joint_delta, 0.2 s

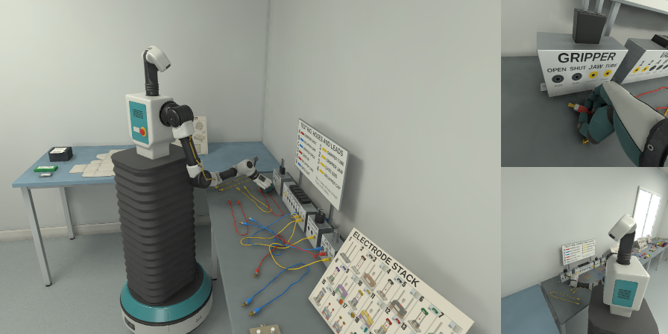R joints 4 11 84 -24 -60 94, 484 -391 -5, 41 10 -91, 23 -97 0, 0, tips 19 36 105, 19 58 106, 7 44 69, -10 40 61, -21 39 55. Torso joints 418. Base. Camera -990 -1376 846, 74 56 -37, 62 -79 4

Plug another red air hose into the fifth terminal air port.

R499502520506483492500t501519489i504482489m500500497r500500498l500500498 B500500500
